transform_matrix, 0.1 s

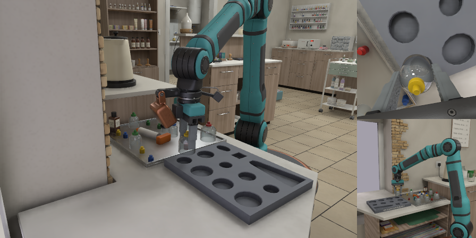R 583 356 798, 0 -1 -100, 0 100 -1, 48. Camera 902 1016 1096, -38 -87 -30, -92 40 2
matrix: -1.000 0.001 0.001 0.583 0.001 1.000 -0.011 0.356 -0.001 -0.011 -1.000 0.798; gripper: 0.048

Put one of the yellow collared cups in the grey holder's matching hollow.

matrix: -1.000 0.001 -0.001 0.573 0.001 1.000 -0.003 0.424 0.001 -0.003 -1.000 0.797; gripper: 0.038
